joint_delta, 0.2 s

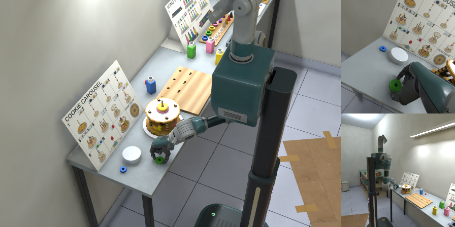R joints -10 11 -44 103 -23 -57 59, 348 52 16, 1 20 -98, 100 -5 0, 21, tips 15 21 124, 15 71 125, 6 43 74, -10 40 66, -21 39 60. Torso joints 869. Base. Camera -202 1114 1530, 29 -63 -72, -92 -40 -2

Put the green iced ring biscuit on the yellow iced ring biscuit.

R500500500500500500500483t501509498i501492498m500500497r500500497l501500497
